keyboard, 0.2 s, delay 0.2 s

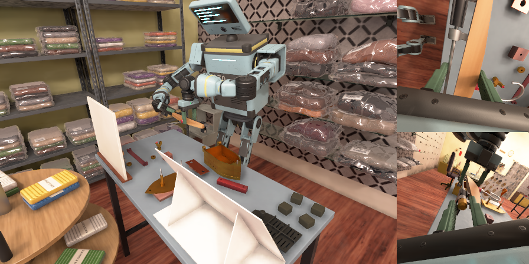R -156 453 1329, 65 0 -76, -61 -60 -51, 26. L -62 450 1178, 0 100 -1, -76 0 -65, 56. Base. Camera 609, -1 40 91, 100 3 0

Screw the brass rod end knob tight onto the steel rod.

R> x26 L> x40
